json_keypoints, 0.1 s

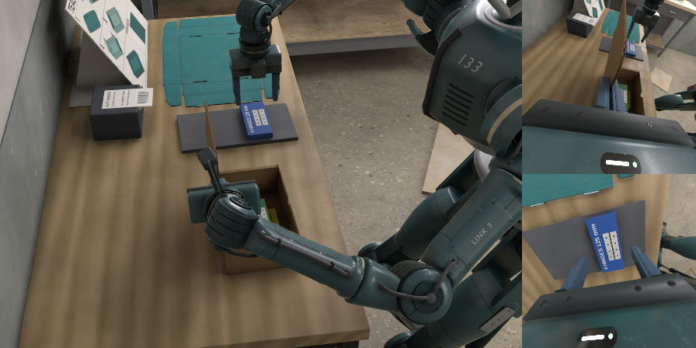R 445 -309 82, -1 -1 -100, -100 -6 1, 76. L 560 121 194, 4 -90 -43, -100 -5 1, 3. Base. Camera 586 1024 970, -8 -76 -64, -99 12 -2
{"right": {"points": [445.9, -308.3, 202.3, 492.9, -306.7, 81.9, 397.3, -312.0, 82.6]}, "left": {"points": [555.0, 229.5, 244.9, 548.3, 120.5, 193.7, 570.9, 121.6, 193.5]}, "base": [0.0, 0.0, 0.000]}

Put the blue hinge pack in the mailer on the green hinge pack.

{"right": {"points": [447.2, -307.9, 192.3, 494.3, -306.7, 71.9, 398.6, -311.1, 72.6]}, "left": {"points": [555.0, 229.5, 244.8, 549.6, 120.7, 193.6, 569.6, 121.7, 193.4]}}
